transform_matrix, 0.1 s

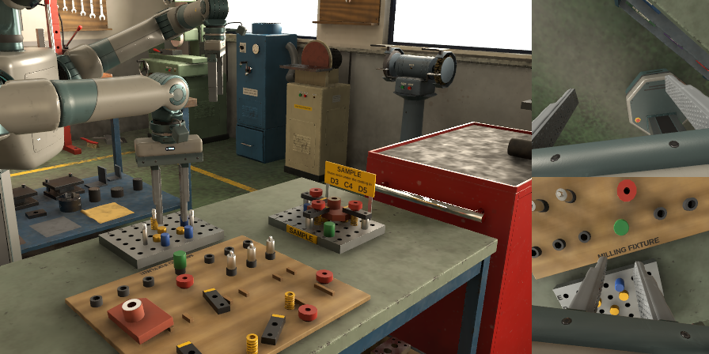R 545 -376 119, 0 1 -100, -94 -35 0, 39. L 556 259 273, 0 0 -100, 0 -100 0, 128. Base. Camera 784 -1407 540, -4 95 -31, 100 5 1
right matrix: 0.349 -0.937 -0.002 0.545 -0.937 -0.349 0.010 -0.376 -0.010 -0.001 -1.000 0.119; gripper: 0.039
left matrix: 1.000 0.001 -0.002 0.556 0.001 -1.000 0.000 0.259 -0.002 0.000 -1.000 0.273; gripper: 0.128
base: 0.000 0.000 0.000

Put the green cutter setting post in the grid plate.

right matrix: 0.349 -0.937 0.001 0.565 -0.937 -0.349 0.004 -0.416 -0.004 -0.002 -1.000 0.101
